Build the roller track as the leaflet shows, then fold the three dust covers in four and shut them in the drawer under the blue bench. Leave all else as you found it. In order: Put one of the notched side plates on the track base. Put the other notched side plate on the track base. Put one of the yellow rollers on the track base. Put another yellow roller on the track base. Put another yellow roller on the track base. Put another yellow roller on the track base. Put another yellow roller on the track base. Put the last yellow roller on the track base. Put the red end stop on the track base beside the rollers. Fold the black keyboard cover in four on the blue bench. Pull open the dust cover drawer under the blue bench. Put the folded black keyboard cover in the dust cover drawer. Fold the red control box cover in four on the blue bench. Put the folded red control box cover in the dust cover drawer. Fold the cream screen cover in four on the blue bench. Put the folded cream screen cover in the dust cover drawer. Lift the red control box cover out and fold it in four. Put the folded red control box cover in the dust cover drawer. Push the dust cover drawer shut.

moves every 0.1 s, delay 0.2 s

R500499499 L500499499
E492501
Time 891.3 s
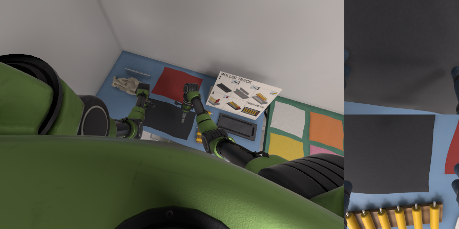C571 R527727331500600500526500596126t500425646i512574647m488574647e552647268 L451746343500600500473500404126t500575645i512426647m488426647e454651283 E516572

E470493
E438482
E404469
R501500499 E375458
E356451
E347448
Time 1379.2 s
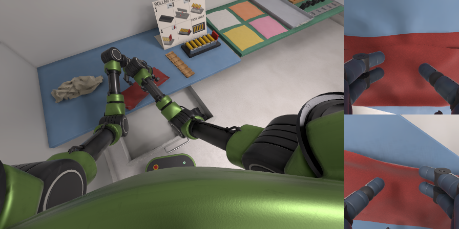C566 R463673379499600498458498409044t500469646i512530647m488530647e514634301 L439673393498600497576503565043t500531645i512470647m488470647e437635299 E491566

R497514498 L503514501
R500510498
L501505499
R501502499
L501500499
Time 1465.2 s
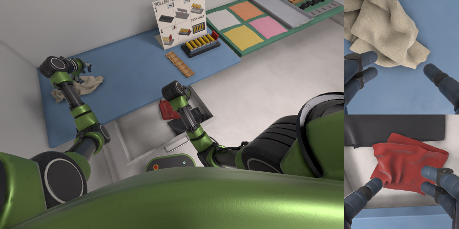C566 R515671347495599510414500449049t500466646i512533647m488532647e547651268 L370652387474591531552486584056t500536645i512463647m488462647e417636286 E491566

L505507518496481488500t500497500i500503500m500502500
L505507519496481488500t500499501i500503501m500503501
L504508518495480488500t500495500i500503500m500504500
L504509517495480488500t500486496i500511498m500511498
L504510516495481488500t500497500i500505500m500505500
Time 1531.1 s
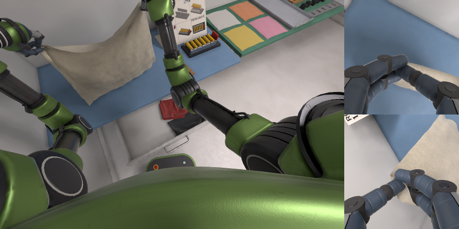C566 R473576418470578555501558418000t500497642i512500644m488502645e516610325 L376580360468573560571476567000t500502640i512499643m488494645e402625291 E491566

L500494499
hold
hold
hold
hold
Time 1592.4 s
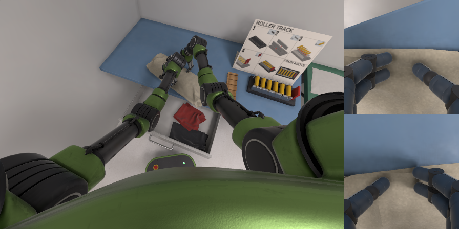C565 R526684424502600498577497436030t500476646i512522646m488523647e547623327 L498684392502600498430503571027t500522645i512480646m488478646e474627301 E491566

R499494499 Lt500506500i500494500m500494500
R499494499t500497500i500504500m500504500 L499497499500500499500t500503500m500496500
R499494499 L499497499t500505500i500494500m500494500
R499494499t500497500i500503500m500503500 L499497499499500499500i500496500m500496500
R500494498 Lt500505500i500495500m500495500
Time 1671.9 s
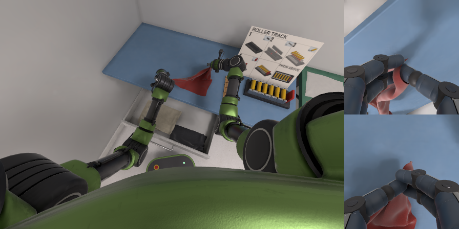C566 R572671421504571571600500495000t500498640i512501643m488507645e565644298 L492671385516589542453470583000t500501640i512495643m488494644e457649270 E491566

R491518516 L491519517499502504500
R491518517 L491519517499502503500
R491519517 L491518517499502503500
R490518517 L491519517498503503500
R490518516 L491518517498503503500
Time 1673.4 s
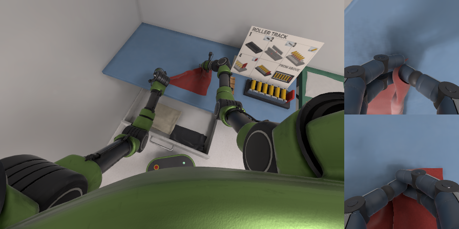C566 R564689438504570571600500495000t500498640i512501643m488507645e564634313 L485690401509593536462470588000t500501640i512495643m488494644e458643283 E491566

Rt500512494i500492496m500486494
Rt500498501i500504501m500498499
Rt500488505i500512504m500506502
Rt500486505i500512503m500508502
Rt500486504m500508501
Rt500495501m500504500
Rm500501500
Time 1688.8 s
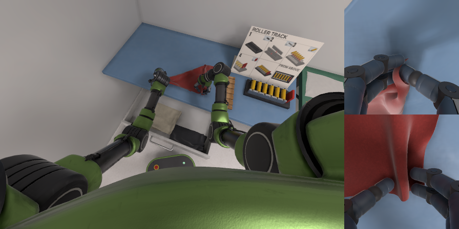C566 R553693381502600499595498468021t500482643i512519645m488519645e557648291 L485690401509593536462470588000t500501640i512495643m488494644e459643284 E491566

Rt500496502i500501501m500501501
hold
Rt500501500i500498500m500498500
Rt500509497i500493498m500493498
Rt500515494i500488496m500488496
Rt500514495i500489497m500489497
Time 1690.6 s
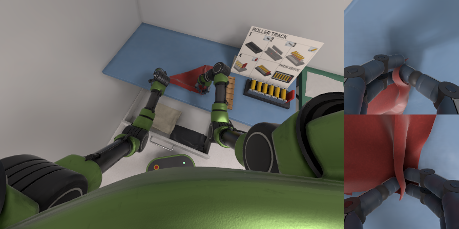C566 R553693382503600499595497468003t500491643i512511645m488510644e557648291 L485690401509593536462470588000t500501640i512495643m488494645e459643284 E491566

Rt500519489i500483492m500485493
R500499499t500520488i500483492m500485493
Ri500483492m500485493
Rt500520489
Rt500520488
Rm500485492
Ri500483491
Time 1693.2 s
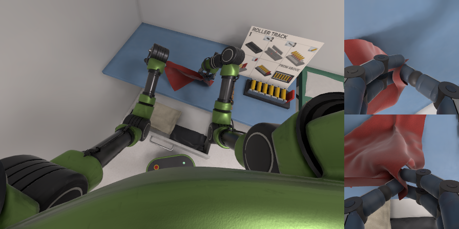C566 R551653380506597523593504463000t500495641i512507644m488505643e557648290 L485652406509594533463472589000t500501640i512495643m488494645e462635295 E491566

R496460491508501498500 L497461505
R495461490508501499500 L495462503
R493462490508502499500 L494463502501499500500
R492464489507502499500 L493464501
R491465488507502498500 L492465500502499500500
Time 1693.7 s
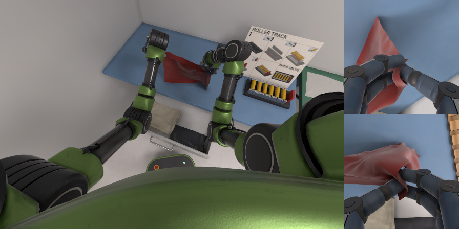C566 R550638378508594533592506462000t500495641i512507644m488505643e556647292 L485637408509594533463472589000t500501640i512495643m488494645e463629301 E491566

R490465487507502498500 L492465500
R490465487508501498500 L491467499
R490465487508501499500 L491466500502500500500
R490467488508501499500 L491468499
R493476491 L493476500m500519490
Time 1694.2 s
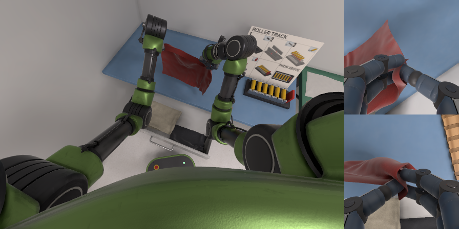C566 R546624375510590542592508461000t500495641i512506644m488505643e555646295 L484624409509593535463471588000t500501640i512495643m488494645e464625305 E491566

R496485494503501499500
R499493496
hold
L497498499
Rt500521488 L497498499
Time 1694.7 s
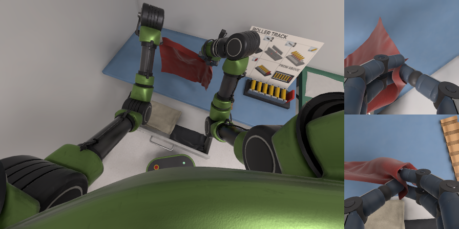C566 R544616372511587549591510461000t500495641i512506644m488505643e553645297 L482616409509593536463470588000t500501640i512495643m488494645e464622308 E491566

hold
hold
hold
hold
hold
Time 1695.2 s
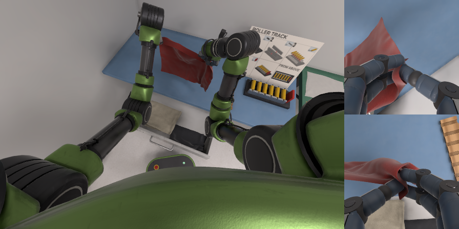C566 R544615372511587549591510461000t500495641i512507644m488505643e553645298 L482616409509593536463470588000t500501640i512495643m488494645e464622308 E491566

hold
hold
hold
hold
hold
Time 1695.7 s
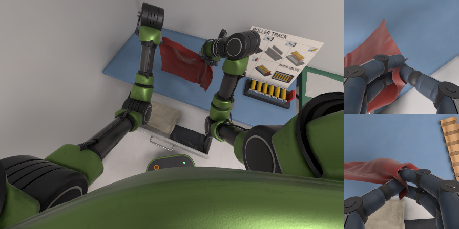C566 R544615372511587549591510461000t500495641i512507644m488505643e553645298 L482616409509593536463470588000t500501640i512495643m488494645e464622308 E491566

hold
hold
hold
hold
hold
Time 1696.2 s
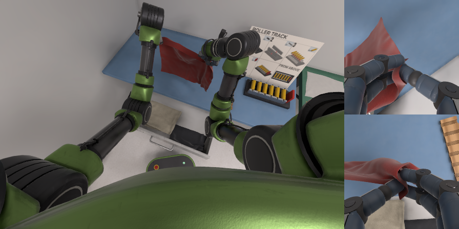C566 R544615372511587549591510461000t500495641i512507644m488505643e553645298 L482616409509593536463470588000t500501640i512495643m488494645e464622308 E491566

hold
hold
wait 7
R501503498e500504500 L497502500e499502501
R501510498e500511500 L497509500e499510501
R501520498e500520499 L497519500e499519501
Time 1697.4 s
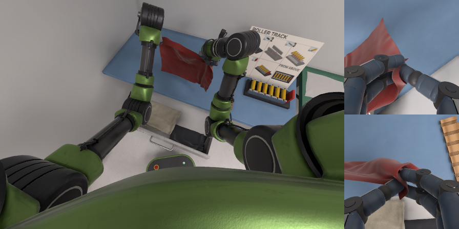C566 R544615372511587549591510461000t500495641i512507644m488505643e553645298 L482616409509593536463470588000t500501640i512495643m488494645e464622308 E491566

R501528498e500527497 L497528500e499526500
R501533498e500531495 L497533500e499530499
R500532498e500531496 L497532499e499530499
R500527497e500528501 L497527499e499528501
R500518497e500522506 L497518499e500521503
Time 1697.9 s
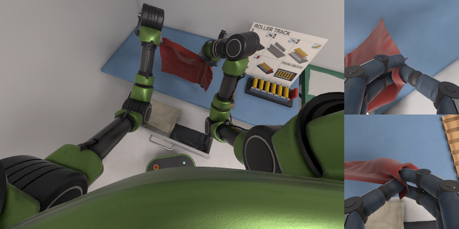C565 R540616376510587549592510462000t500495641i512507644m488505643e550645300 L478617412509593536462470587000t500501640i512495643m488494645e461622309 E491566

hold
R501502498
hold
hold
hold
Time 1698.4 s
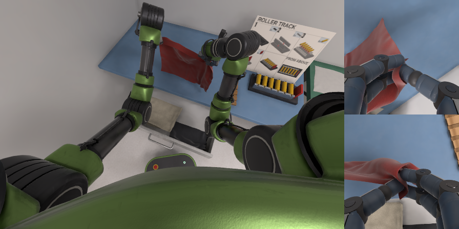C566 R546614373511587549592510461000t500495641i512507644m488505643e556644299 L484615410509593536463470588000t500501640i512495643m488494645e467621308 E491566

hold
L497499500
hold
R499500497 L495499499
R495502494500502500500 L491502497500499499500
R491504490500503500500 L487504495
R487505487500504500500 L484507493
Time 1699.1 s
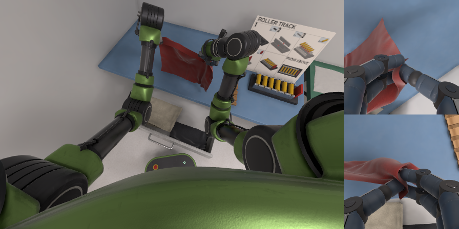C566 R546614373511587549592510461000t500495641i512507644m488505643e556644299 L484615410509593536463470588000t500501640i512495643m488494645e467621308 E491566

R486505486500505500500 L482507492500499499500
R485505486500505500500 L481508492500500499500
R485506486500505501500 L481508493500500498500
R485505485500505501500m500485492 L483508494
R486506485500505501500 L485508497
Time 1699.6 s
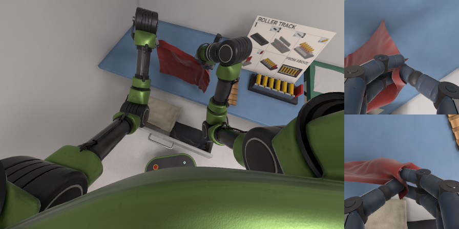C566 R541616369513587548589511457000t500495641i512507644m488505643e553646295 L479617407510593536462470588000t500501640i512495643m488493645e464624306 E491566

R486506486500505500500 L490509500
R488506487500504500500i500483491 L494510504
R491507490500504500500 L500510508500499500500
R495508495499503500500 L503510510
R500509501498502501500m500485492 L505511512
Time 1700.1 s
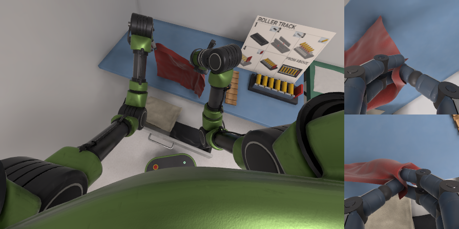C566 R535619365514587548587512452000t500495641i512507644m488505644e550648290 L476621407512593536462471588000t500501640i512495643m488493645e461627304 E491566

R505510505 L506511512
R508511508497501501500 L506511512
R510512510 L506511512
R510512511497500500500 L506511512
R511512511497500500500 L505511512
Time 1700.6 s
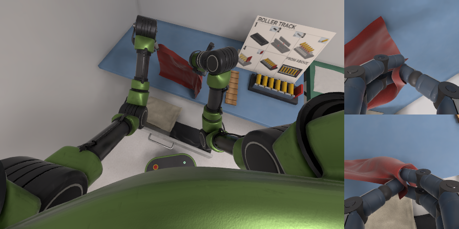C566 R535622367514588546585513449000t500495641i512507644m488505644e550649287 L479625411512593535462472588000t500501640i512495643m488493645e462626305 E491566

R511512511497500500500 L505511511
R510512511497500501500 L505512511501499500500
R510513510 L505512510502499500500
R510513510497500501500 L505513510
R510514509 L505513510502499499500
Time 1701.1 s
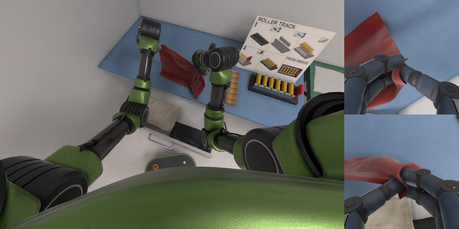C566 R539627372513590542585512449000t500495641i512507644m488505644e552649288 L482630416512593535462471588000t500501640i512495643m488493645e463624306 E491566

R510514510497500500500 L505513510
R509514510 L505513511502500499500
R509514510497500500500 L505513511
R510514509 L505513510502500500500
R510514509497501500500 L505513510502499500500
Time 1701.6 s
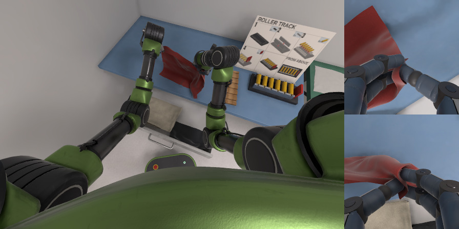C566 R542633376512591539585511449000t500495641i512507644m488505644e554649288 L485635420513592537462470587000t500501640i512495643m488493645e464624306 E491566

R510514509 L505513510502499500500
R509514509497500501500 L504512510502499500500
R509514509 L504512510
R509514510498500501500 L504512510502499500500
R509514510498500500500 L505512511
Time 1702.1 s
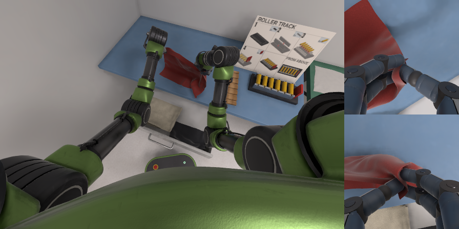C566 R545639380511593536585510448000t500495641i512507644m488505644e555648288 L488641424513591539462469587000t500501640i512495643m488493645e465623307 E491566

R510514510497501500500 L505513511502499499500
R510514510 L505513510
R510514510497500500500 L505513510502500499500
R509514509 L504512510
R509514509498500500500 L504512510502500500500
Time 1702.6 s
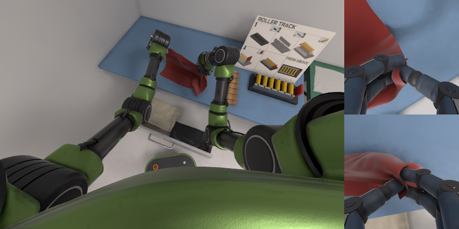C566 R548644385511594533585509448000t500495641i512507644m488505644e556648290 L491646428514591540461468586000t500501640i512495643m488493645e467621308 E491566

R510514509498500501500 L504512510502499500500
R510515509497500501500 L505513510
R510514510 L505513511502499500500
R509514510497500500500 L504513511
R509514510 L504512511502499499500
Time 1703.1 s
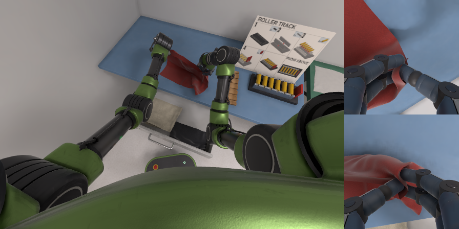C566 R552650389509595530585509448000t500495641i512507644m488505644e558647291 L494651432514590542461466586000t500501640i512495643m488493645e468618310 E491566

R509514509497501500500 L504512510
R510514509 L504512510502499499500
R509513508498500500500 L503511509502500500500
R507509505 L501507506
R504505502499500500500
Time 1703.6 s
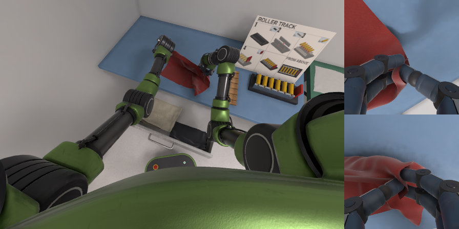C566 R555656394509596527585507447000t500495641i512507644m488505644e559646294 L497657436515589543461465585000t500501640i512495643m488493645e470614313 E491566

hold
hold
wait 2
R499501494498500500500 L494500496498499501500
R496503490497501500500 L491502493496499501500
R493504487496501501500 L488504489494499502500
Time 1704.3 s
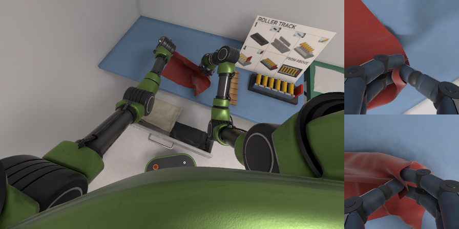C566 R556658395508596527585507447000t500495641i512507644m488505644e559646295 L498658437515588544461464585000t500501640i512495644m488493645e470612314 E491566

R492505485495501501500 L487504487494499502500
R492506485495501501500 L487505487493499502500
R492507485495501501500 L487506487493499502500
R492508486496501501500 L487506488493500502500
R492508486496501501500 L487507488494500502500
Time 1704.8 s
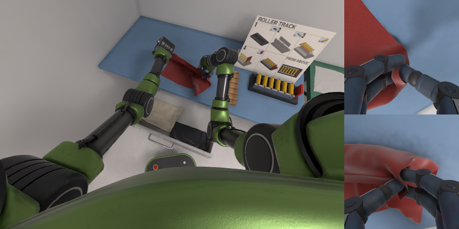C566 R553659391507597522584506446000t500495641i512507644m488505644e559646293 L495660433513591538462469587000t500501640i512495643m488493645e469613313 E491566

R492509486496501501500 L488507488494499502500
R493509486496501501500 L488508488494499502500
R493510486496501501500 L488509488494499502500
R493510486496501501500 L488509489494500502500
R493510486496501501500 L488509489494500503500
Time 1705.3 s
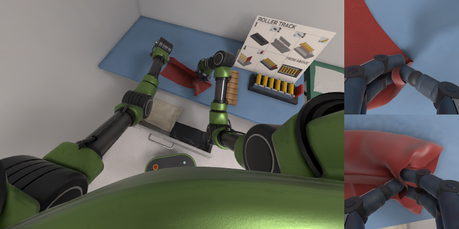C566 R550663387505598517583505445000t500495641i512507644m488505644e558648290 L492663429511595530462476589000t500501640i512495643m488493645e468615312 E491566

R493509486496501501500 L488508489494500503500
R493510486495501501500 L489508489494499502500
R493510486 L488508489494499502500
R493510486495501500500 L488508489494499502500
R493509486496501500500 L488509489494499502500
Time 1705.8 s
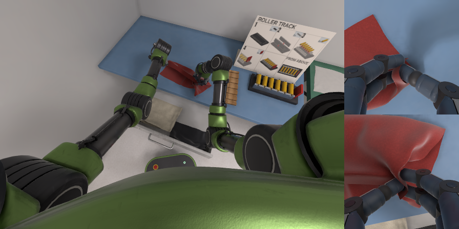C566 R547667382503599512582504444000t500495641i512507644m488505644e557649287 L488667424508597522463482591000t500501640i512495643m488493645e467616312 E491566

R493509486495501501500 L488509489495499502500
R494509486496501501500 L488508489495499502500
R496507489496501501500 L490506492
L493502495
hold
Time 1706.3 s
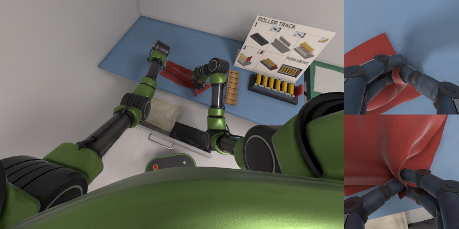C566 R544670378502600507582502442000t500494641i512507644m488505644e556650284 L485671420506599515463488592000t500501640i512495643m488493645e466617311 E491566

Rm500485492
R500500497 L496499500
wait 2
R500501497 L494499497499500501500
L492500494
R499502497 L491502492498499501500
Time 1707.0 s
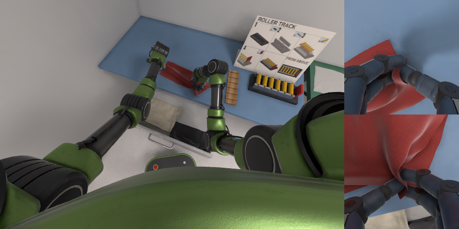C566 R543672376501600505581502442000t500494642i512507644m488505644e556650284 L484672418505599513463490592000t500501640i512495643m488493645e466618311 E491566

R499502497 L490502491498499501500
R498502497 L490502491498499501500
R499502497499500500500 L490503490498500501500
R498502497 L491503490498500501500
R499502498 L491503490498500501500
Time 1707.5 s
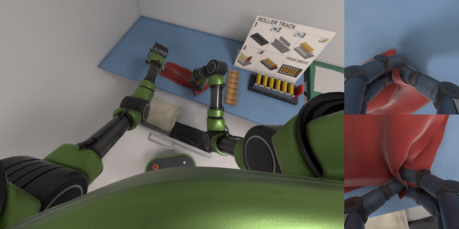C566 R542672376501600505581502442000t500495641i512507644m488505644e556650283 L482673415504599510463492593000t500501640i512495643m488493645e465620309 E491566

R498502498499500500500 L491503490497499501500
R498502498 L491503490
L493501493498499501500
R500501498
L497499498
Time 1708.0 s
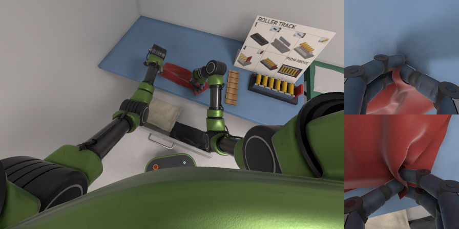C566 R541673376501600504581501442000t500495641i512506644m488505644e556650283 L480675412503600507463495593000t500501640i512495643m488493645e464623307 E491566

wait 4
R501499498 Lt500483490
R502499497t500515492i500488494m500490495 Lt500489494i500511495m500514493
Rt500501500i500499500m500501500 Lt500503501i500499500m500502498
R503499496t500490503i500508502m500510502 L498498500t500513505i500492503m500494501
R503499496t500485504i500513502m500515503 Lt500519505i500485503m500488501
